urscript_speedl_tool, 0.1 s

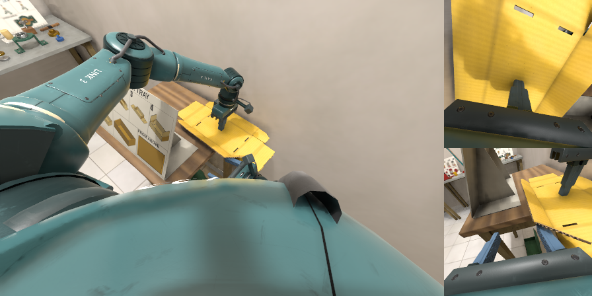R -7 531 276, -70 42 58, 65 2 76, 75. L -3 537 469, -16 98 -8, -58 -16 -80, 0. Base. Head 22 56. Camera 554, 0 83 56, 100 0 0

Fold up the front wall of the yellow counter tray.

speedl(in_tool([0.044, 0.100, -0.026, -0.03, -0.32, -0.06]), a=5) # right
rq_move(79) # right
speedl(in_tool([0.000, 0.000, 0.000, 0.00, 0.00, 0.00]), a=5) # left
rq_move(255) # left
set_base([0.000, 0.000, 0.00])
set_head([0.00, 0.00])
